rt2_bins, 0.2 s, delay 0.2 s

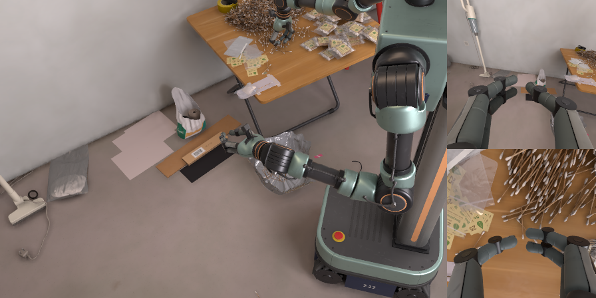R 527 -585 594, 10 -6 -99, -56 -83 0, 12, tips 0 -15 129, 12 14 131, -12 14 131. L 528 150 771, 81 -50 -31, -52 -85 -1, 13, tips 0 16 145, 12 -15 146, -12 -14 147. Camera 146 1086 1853, 27 -61 -75, -95 -29 -10

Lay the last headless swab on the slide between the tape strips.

0 128 128 127 128 128 128 231 128 128 128 128 128 128 128 128 128 128 128 126 128 128 128 229 128 128 128 128 128 128 128 128 128
